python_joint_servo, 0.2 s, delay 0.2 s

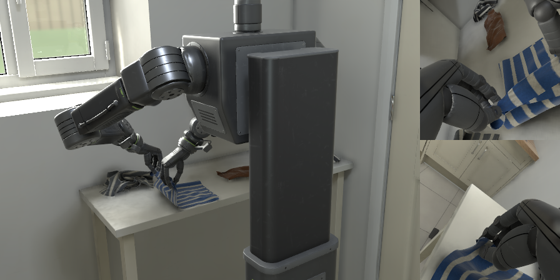R joints 38 26 -71 104 53 -53 -15, 388 50 883, 1 6 -100, 17 98 6, 0, tips 13 38 103, 20 49 106, 3 48 106, -11 42 103, -24 43 92. L joints 57 32 -81 77 100 -44 -56, 522 47 886, 2 -12 -99, -13 98 -12, 0, tips 14 -37 102, 19 -50 106, 4 -48 105, -11 -43 102, -23 -45 92. Torso joints 823. Base. Camera -807 645 1420, 82 -50 -29, -53 -85 -3
right.servo_j([0.658, 0.459, -1.237, 1.819, 0.926, -0.931, -0.253])
right.gripper.move(0.000)
right.move_thumb(0.013, 0.038, 0.103)
right.move_index(0.020, 0.049, 0.106)
right.move_middle(0.003, 0.048, 0.106)
right.move_ring(-0.011, 0.042, 0.103)
right.move_little(-0.024, 0.043, 0.092)
left.servo_j([0.992, 0.555, -1.409, 1.343, 1.751, -0.761, -0.972])
left.gripper.move(0.000)
left.move_thumb(0.014, -0.037, 0.102)
left.move_index(0.019, -0.050, 0.106)
left.move_middle(0.004, -0.048, 0.105)
left.move_ring(-0.011, -0.043, 0.102)
left.move_little(-0.023, -0.045, 0.092)
torso.move(0.823)
base.move(0.000, 0.000, 0.000)

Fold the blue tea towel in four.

right.servo_j([0.674, 0.515, -1.217, 1.897, 0.956, -0.975, -0.233])
right.move_thumb(0.015, 0.053, 0.096)
right.move_index(0.017, 0.036, 0.101)
right.move_middle(0.004, 0.042, 0.102)
right.move_ring(-0.010, 0.041, 0.102)
right.move_little(-0.023, 0.043, 0.092)
left.servo_j([1.013, 0.533, -1.398, 1.373, 1.748, -0.770, -0.930])
left.move_thumb(0.015, -0.051, 0.096)
left.move_index(0.017, -0.037, 0.101)
left.move_middle(0.004, -0.043, 0.103)
left.move_ring(-0.010, -0.043, 0.102)
